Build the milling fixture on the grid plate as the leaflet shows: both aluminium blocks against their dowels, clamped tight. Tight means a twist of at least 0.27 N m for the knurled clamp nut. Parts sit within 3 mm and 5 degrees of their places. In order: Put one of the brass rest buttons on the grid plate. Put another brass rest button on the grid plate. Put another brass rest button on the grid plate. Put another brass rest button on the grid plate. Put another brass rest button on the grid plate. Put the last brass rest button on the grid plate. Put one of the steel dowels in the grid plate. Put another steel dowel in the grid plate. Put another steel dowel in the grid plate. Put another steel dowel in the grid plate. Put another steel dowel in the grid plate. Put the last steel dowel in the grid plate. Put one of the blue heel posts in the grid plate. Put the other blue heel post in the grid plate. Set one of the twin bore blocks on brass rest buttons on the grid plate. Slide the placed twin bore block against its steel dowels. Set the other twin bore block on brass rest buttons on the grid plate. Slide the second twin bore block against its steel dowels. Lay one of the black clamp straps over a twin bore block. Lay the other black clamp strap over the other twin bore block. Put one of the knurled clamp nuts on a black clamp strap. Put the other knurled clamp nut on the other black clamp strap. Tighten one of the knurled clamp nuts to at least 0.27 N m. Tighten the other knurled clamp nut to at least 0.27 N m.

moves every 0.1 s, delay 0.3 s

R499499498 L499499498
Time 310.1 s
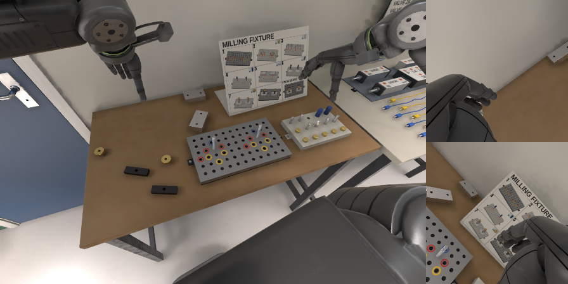C552 R567569349500600500455500589081t513490603i518589604m503590605r489590602l476588586e620558277 L458561340500600500546500411081t513510603i518411604m503410605r489410602l476412586e412515267

hold
Ri501500500r500491501l500498501
Rm501500500r500464495l502480506
R500499499i502500500m502500500r502447472l505455497
Rr502458456l506449473
Rr502482464l503470461
Rl501491470
Rl500500489
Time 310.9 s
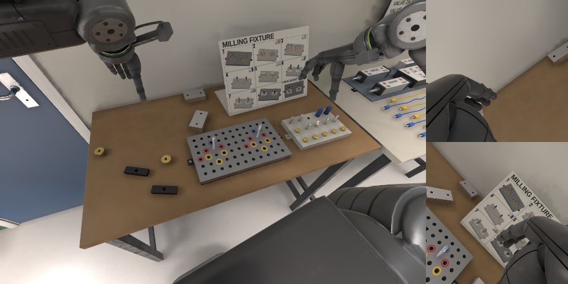C552 R567568349500600500455500589081t513490603i519589604m504590605r490551595l479564591e620558277 L458561340500600500546500411081t513510603i518411604m503410605r489410602l476412586e412515267

Rr500501496l501500496
B499497499
Rr500500498 B498490497
B496480494
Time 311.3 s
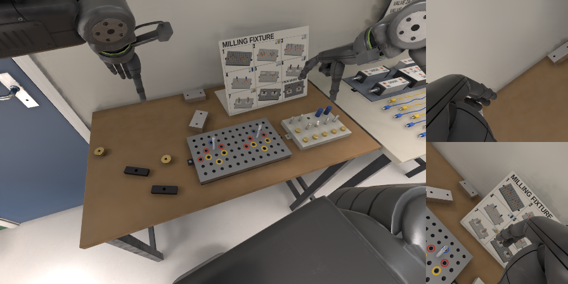C552 R567568349500600500455500589081t513489603i520589604m505590605r491533559l482532553e620558277 L458561340500600500546500411081t513510603i518411604m503410605r489410602l476412586e411515267

B494470490
B491460487
L505499500 B489453484
B488447483
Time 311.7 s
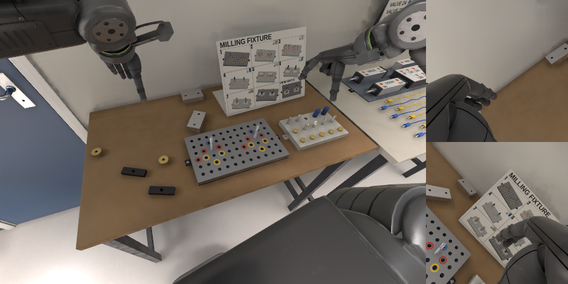C552 R567568349500600500455500589081t513489603i520589604m505590605r492534556l482532551e622558277 L458561340501600500546500411081t513510603i518411604m503410605r489410602l476412586e413515268

B487443482
B487441481
B487441480
R499499498 B487443481
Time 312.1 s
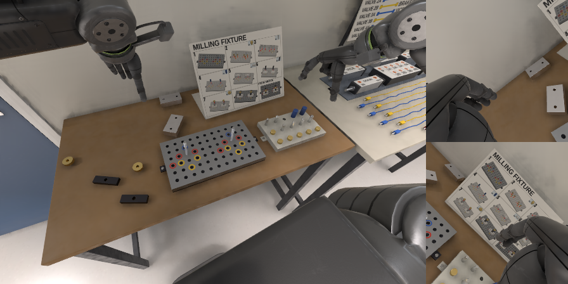C552 R567568349500600500455500589081t513489603i520589604m505590605r492533556l482532551e621558277 L458561339500600500546500411081t513510603i518411604m503410605r489410602l476412586e412515267

B488446483
B489452485
B491459487
L497500498 B493468489
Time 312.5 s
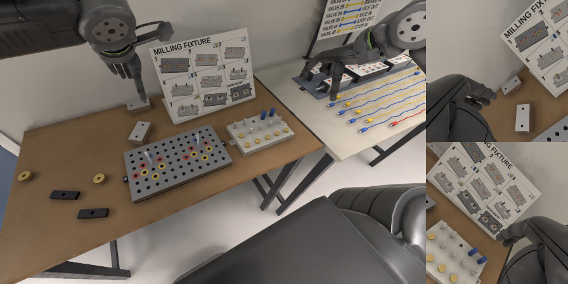C552 R567569349500600500455500589081t513489603i520589604m505590605r492533556l482532551e620558276 L458561339500600500546500411081t513510603i518411604m503410605r489410602l476412586e411515267

B495478492
B497488496
hold
hold
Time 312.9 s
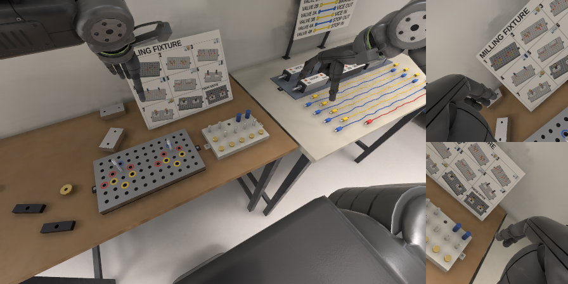C552 R566569349500600500455500589081t513489603i520589604m505590605r492533556l482532551e619558277 L457561339500600500546500411081t513510603i518411604m503410605r489410602l476412586e410515267

hold
hold
hold
L490504489500505500500e488495487
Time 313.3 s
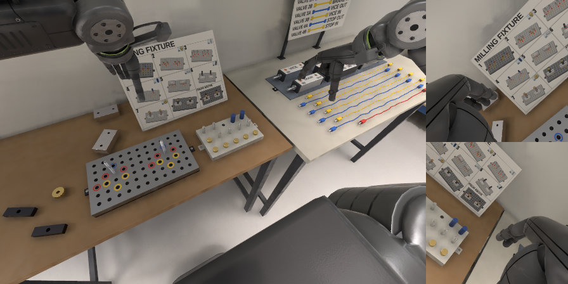C552 R566568349500600500455500589081t513489603i520589604m505590605r492533556l482532551e620558277 L457561339500600500546500411081t513510603i518411604m503410605r489410602l476412586e411515267

L475509478500511500500e475489471
L455516464500518500500e456492453
L444521453500523500500e443505441
L438525447500526500500e435525432
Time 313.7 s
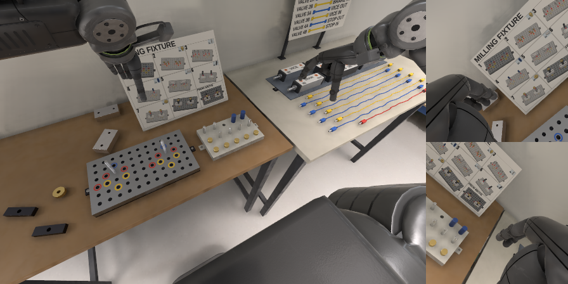C552 R567569349500600500455500589081t513489603i520589604m505590605r492533556l482532551e620558277 L457561339500600500545500411081t513510603i518411604m503410605r489410602l476412586e411515266

L436526445500528500500
L436527444499528500500
L435527444499529500500
L434527444499529500500
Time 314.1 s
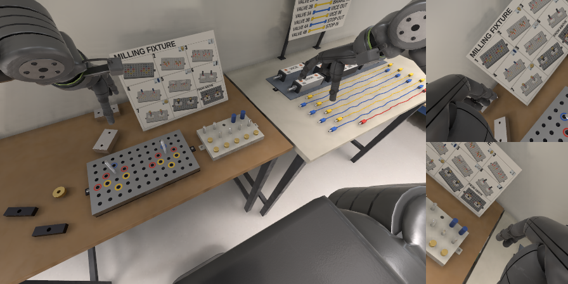C552 R566568349500600500455500589081t513489603i520589604m505590605r492533556l482532551e620558277 L444567329500600500527500404081t513510603i518411604m503410605r489410602l476412586e395515249

L434527444499529500500
L433527444500528500500
L433527444500528500500
L434527445500528500500
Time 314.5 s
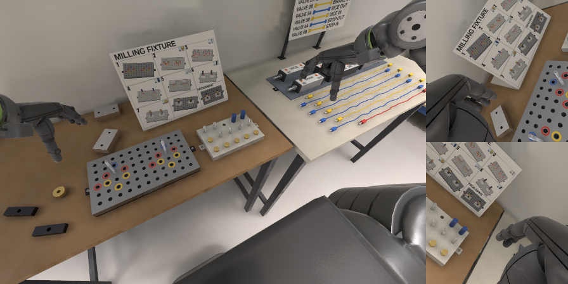C552 R567568349500600500455500589081t513489603i520589604m505590605r492533556l482532551e621558277 L422576309500600500492500400081t513510603i518411604m503410605r489410602l476412586e379530223

L436526447499528500500
L444523453499525500500
L454519461500521500500
L470512474
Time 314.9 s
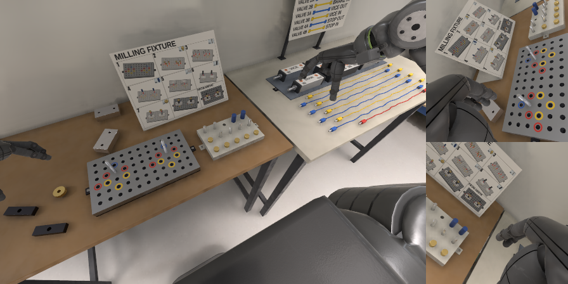C552 R567568349500600500455500589081t513489603i520589604m505590605r492533556l482532551e621558277 L401585292500600501462501408081t513510603i518411604m503410605r489410602l476412586e377544198

L484506486500507501500
hold
L499499498499501501500
L500499499
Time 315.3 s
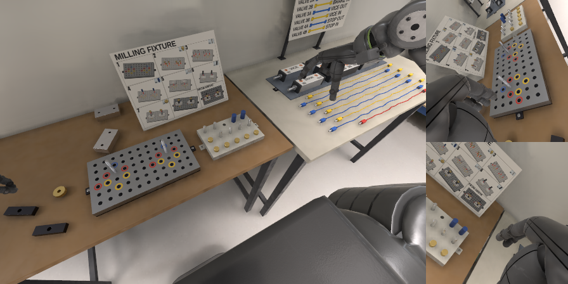C552 R567568349500600500455500589081t513489603i520589604m505590605r492533556l482532551e621558278 L386591280501600501442501419081t513510603i518411604m503410605r489410602l476412586e379548189

hold
hold
hold
hold
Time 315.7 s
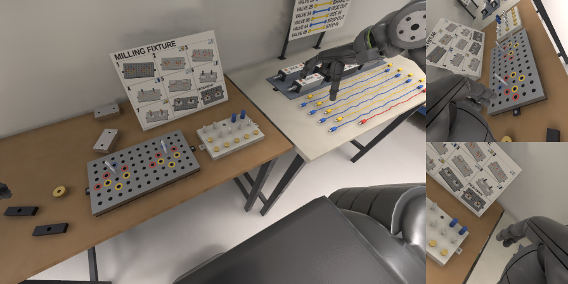C552 R567568349500600500455500589081t513489603i520589604m505590605r492533556l482532551e621558278 L383592278500600500438500421081t513510603i518411604m503410605r489410602l476412586e379549188

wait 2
L500499498
R500501499
R499503499499499501500
R497505499499497502500e499504501
R496508500498496504500e499509501
R494511500498495505500e498513502
R491514500497494506500e497515504
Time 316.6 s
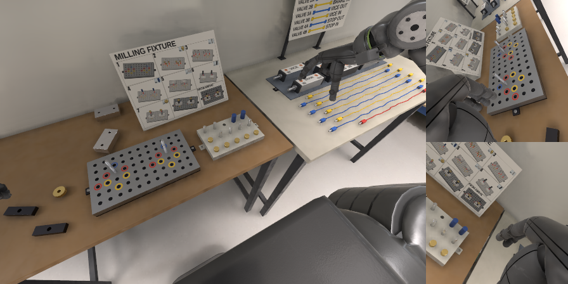C552 R567569349500600500454500589081t513489603i520589604m505590605r492533556l482532551e621558277 L383592277500600500438500421081t513510603i518411604m503410605r489410602l476412586e379549188

R488517500497492507500e495518506 L501499499
R484519501496490508500e495520507
R480520501496488509500e494522508
R475521501496487511500e491523512
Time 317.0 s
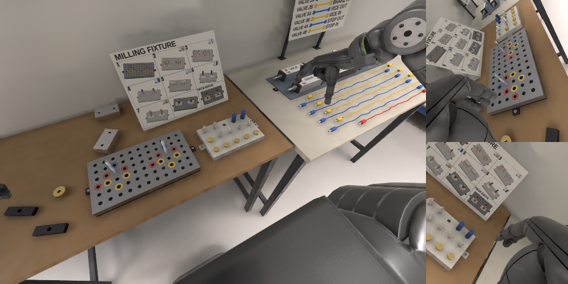C552 R565572349495600497450500587081t513489603i520589604m505590605r492533556l482532551e620561278 L383592277500600500438500421081t513510603i518411604m503410605r489410602l476412586e379549188

R470522501497485511500e489525514
R465522501497484512500e487527516
R459521501498482513500e484526520
R453519500498480513500e482525523
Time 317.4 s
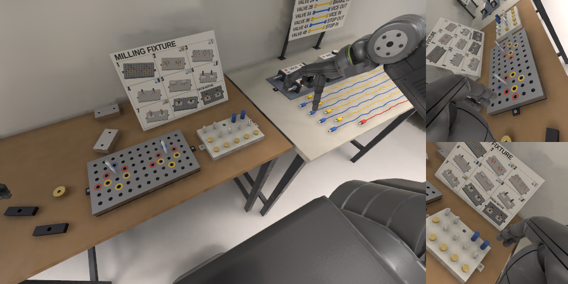C552 R558579350487599491440499580081t513489603i520589604m505590605r492533556l482532551e618568281 L383592277500600500439500421081t513510603i518411604m503410605r489410602l476412586e379549188

R447517499499479513500e479523527
R443515497500477513500e477521530
R439512495501476513500e475518532
R437509492502475512500e472514534
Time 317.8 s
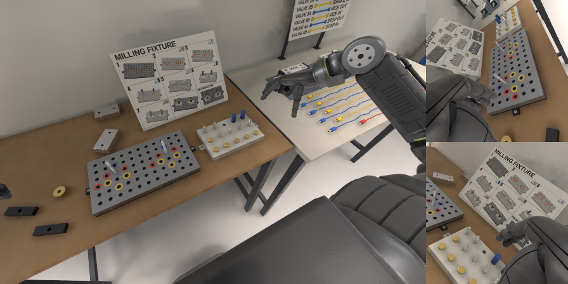C552 R547585350477596485428494569081t513489603i520589604m505590605r492533556l482532551e613576287 L383592277500600500438500421081t513510603i518411604m503410605r489410602l476412586e379549188

R436506490503475511500e470509536
R436504488504474509500e469504538
R437502487506475508500e468498539
R441501485507475506500e469491538
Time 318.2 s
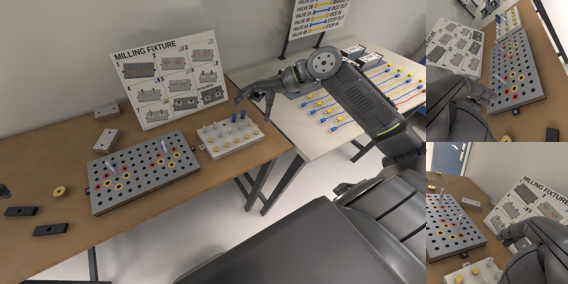C552 R526590349469592477413482546081t513489603i520589604m505590605r492533556l482532551e606581297 L383592277500600500439500421081t513510603i518411604m503410605r489410602l476412586e379549188

R445501485507476504500e470485537
R452502485508477502500e472479535
R458503487509479500500e473475533
R465504489510481498500e476471529
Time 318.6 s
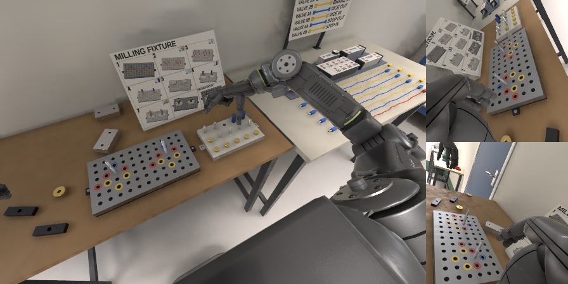C552 R506591345469591472405473518081t513489603i520589604m505590605r492533556l482532551e596581310 L384592277500600500439500421081t513510603i518411604m503410605r489410602l476412586e379549188

R472505492510483497500e477468526
R479506495510485496500e481465522
R485506499510487495500e483463519
R492506503511489494500e484464516
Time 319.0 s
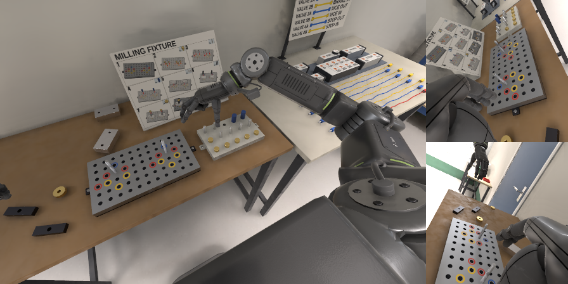C552 R491593341475593473404472491081t513489603i520589604m505590605r492533556l482532551e587574320 L384592277500600500438500421081t513510603i518411604m503410605r489410602l476412586e380549188

R497506507511491493500e488465512
R502506509510493493500e490466509
R505505511510495493500e492466507
R508503513509496493500e494469505
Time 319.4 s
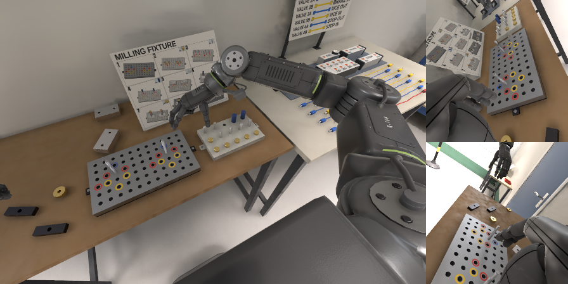C552 R485595340484597481406479473081t513489603i520589604m505590605r492533556l482532551e581563327 L384592277500600500438500421081t513510603i518411604m503410605r489410602l476412586e380549187

R510502514508497494500e495472503 Le500499501
R511500513507498495500e497475501
R510500512506499495500e496480501
R509500510505499496500e498485500
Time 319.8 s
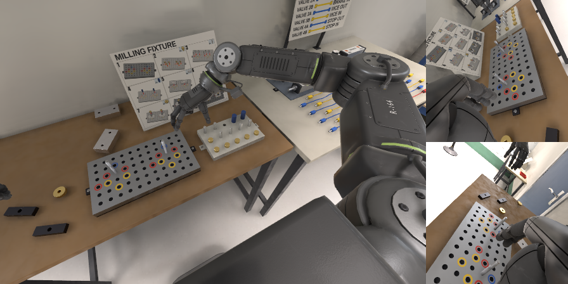C552 R486597344493599491407490465081t513489603i520589604m505590605r492533556l482532551e578552329 L384592277500600500438500421081t513510603i518411604m503410605r489410602l476412586e380549187

R507500507504499497500e498489500
R505499504e498491500
R503499502e499496500
Re499497500
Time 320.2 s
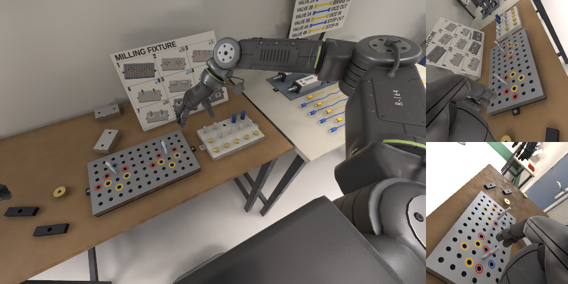C552 R489598348498600497407498463081t513489603i520589604m505590605r492533556l482532551e577545330 L384592277500600500438500421081t513510603i518411604m503410605r489410602l476412586e380549187

hold
hold
hold
hold
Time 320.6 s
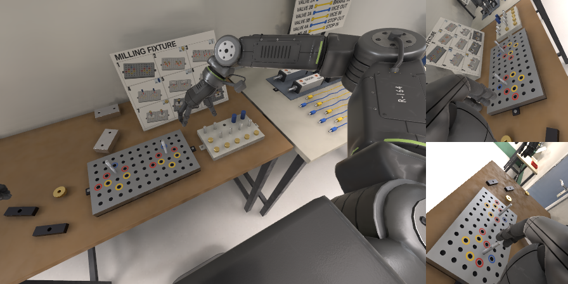C552 R491598350500600500407500462081t513489603i520589604m505590605r492533556l482532551e577543330 L384592277500600500438500421081t513510603i518411604m503410605r489410602l476412586e380549187

hold
hold
R501499498
hold
hold
R502499499
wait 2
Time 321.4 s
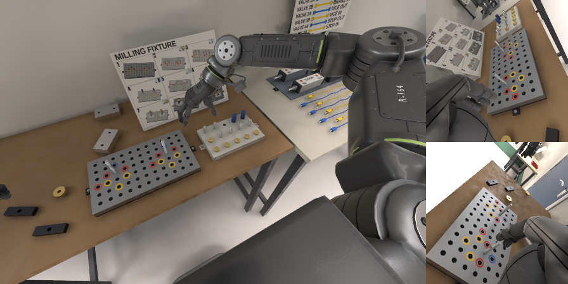C552 R491597350500600500407500462081t513489603i520589604m505590605r492533556l482532551e577542330 L384592277500600500438500421081t513510603i518411604m503410605r489410602l476412586e380549187

hold
R507512499501508500500t500505501i500492501m500494500
R513527499501516500500t500511501i500486501m500489500
R522545498500526500500t500511501i500487500m500488500
R527556498500532500500t500512500i500489500m500488500
R529562498500535500500t500512500i500488500m500488500
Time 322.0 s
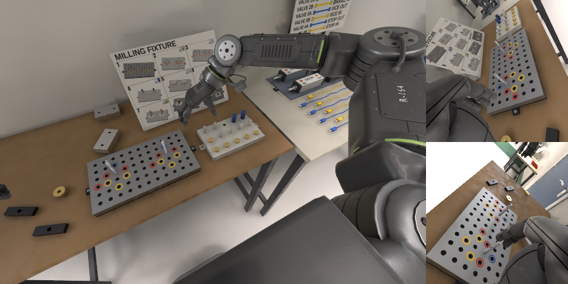C552 R491597350500600500407500462081t513490603i520588604m505589605r492533556l482532551e578543329 L384592277500600500438500421081t513510603i518411604m503410605r489410602l476412586e380549187

R527562497501534500500t500512500i500488500m500488500e517511490
R519554496501527501500t500512500i500495500m500488500
R512543497501519501500t500505500i500495500m500495500
R505527497500510501500t500503500i500497500m500496500
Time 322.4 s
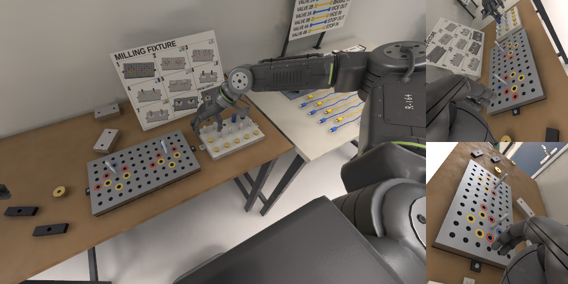C552 R498614350501600500400501495052t513506605i520569605m505572605r492533556l482532551e586547325 L384592277500600500438500421081t513510603i518411604m503410605r489410602l476412586e379549187

Rt500499500i500499500m500499500
R501504499t501511498i499495499m500493498r500501499l500501499
Rt500502500i500499500m500499500
Rt500507498i500496499m500497499r500500499l500500499
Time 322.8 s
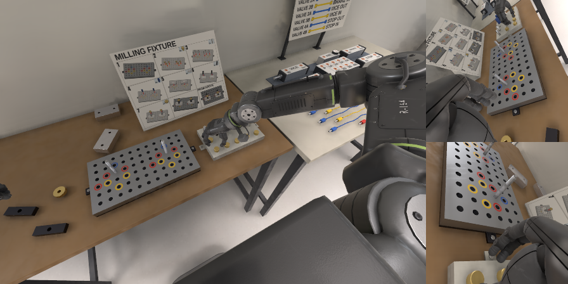C552 R503629349500600500402500519034t513516605i520562605m505562605r492533556l482532551e588550324 L384592277500600500438500421081t513510603i518411604m503410605r489410602l476412586e379549188

Rt499497501i501502501m500502501r500500501l500499500
R501500499r500500501
R503501499l500500501
R504502499t500499500i500501500m500501500
R505502499
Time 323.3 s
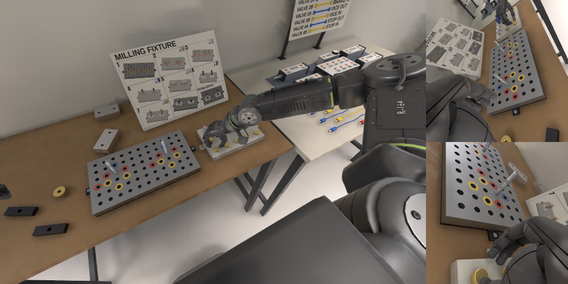C552 R503631349500600500402500521023t513522604i520558605m505558605r492534555l482533550e588551324 L384592277500600500438500421081t513510603i518411604m503410605r489410602l476412586e380549188

R504503499
R502504499
R501505499
R501506499
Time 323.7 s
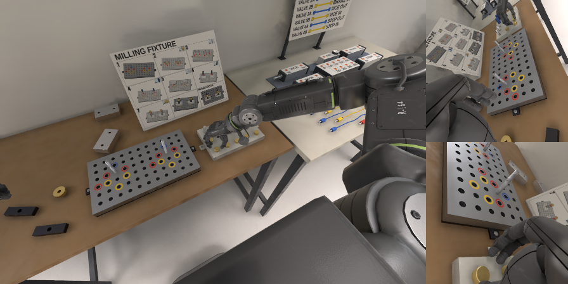C552 R504631349500600500402500521029t512518605i520560606m505560605r492534556l482533550e588551324 L384592277500600500438500421081t513510603i518411604m503410605r489410602l476412586e380549188

R501506499
R501506499
R501506499
R501506499
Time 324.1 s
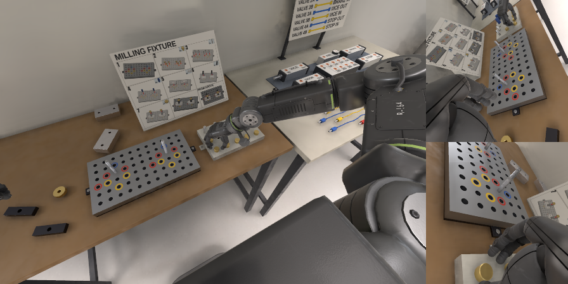C552 R505633349500600500402500521029t512519604i520560606m505560605r492534556l482533550e588552324 L384592277500600500438500421081t513510603i518411604m503410605r489410602l476412586e380549188

R500506499
R500506499
R500506499
R501499499
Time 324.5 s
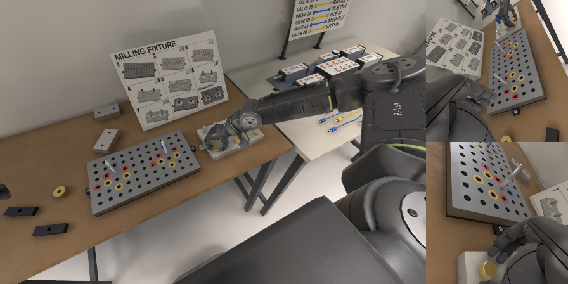C552 R505635349500600500402500521029t512519604i520560606m505560605r492534556l482533550e588553324 L384592277500600500438500421081t513510603i518411604m503410605r489410602l476412586e380549188

hold
hold
hold
hold
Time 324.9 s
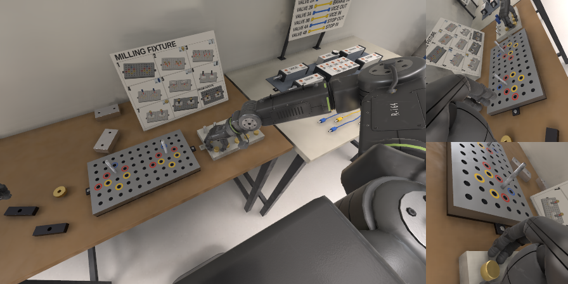C552 R504636349500600500402500521029t512518604i520560605m505560605r492534556l482533550e587553325 L384592277500600500438500421081t513510603i518411604m503410605r489410602l476412586e379549188

hold
Rt500502500i500497500m500498500
Ri500498500m500499500
Rt501507499i499496499m500497499r500500499l500500499
Rt500503500i500497500m500497500
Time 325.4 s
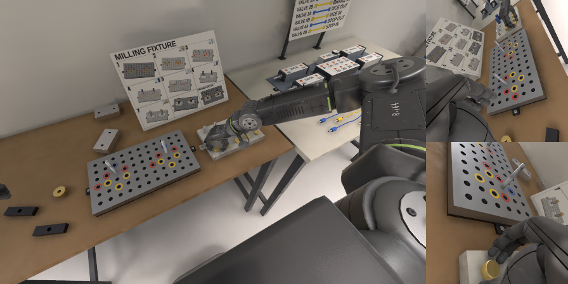C552 R505636349500600500402500521027t512519604i520559606m505559605r492534556l482533550e587553325 L384592277500600500438500421081t513510603i518411604m503410605r489410602l476412586e380549188

Rt500504499i500497499
Rt500499500i500499500m500500501l501500500
Rt500501500i500499500m500499500
Rt500506499i500497500m500497499r500500499l500500499
Rt500501501i500497500m500496500r500500501l500500501
Rt500500501i500496500m500495500r500500501l500500501
Ri500499500m500500499
Rt501509497i499498499m500499499r500500499l500500499
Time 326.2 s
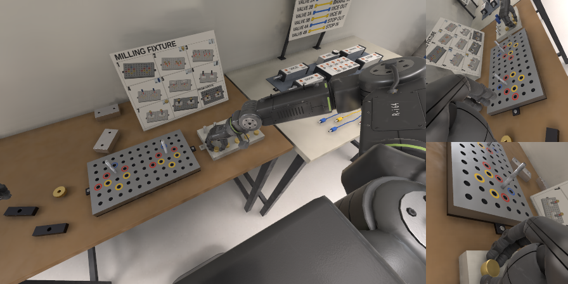C552 R505636349500600500402500521016t513526604i520554605m505555605r492534555l482533549e587553325 L384592277500600500438500421081t513510603i518411604m503410605r489410602l476412586e380549188

Rt502516494i499495498m500496498r500500497l501500498
Rt502517494i499493498m500493498
Rt501514495i499492497m500492497r500500498l501500498
R500496499t501514495i499490497m499492497r500500498l501500498
R500492499r500500498
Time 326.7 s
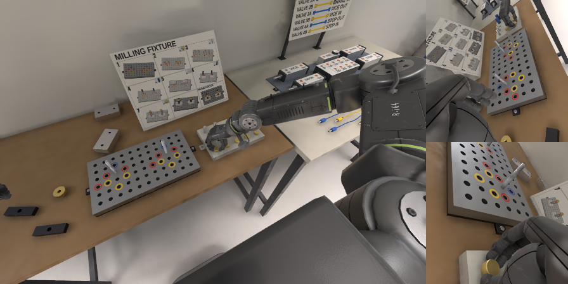C552 R505636349500600500402500521014t513527604i520553605m505554605r492534554l482533549e587553325 L384592277500600500438500421081t513510603i518411604m503410605r489410602l476412586e380549188

R499481499i498491498r500500498l500500498
R496471498500499500500
R481466492500497500500i498491497r500500498l500500498
R461469484500494500500
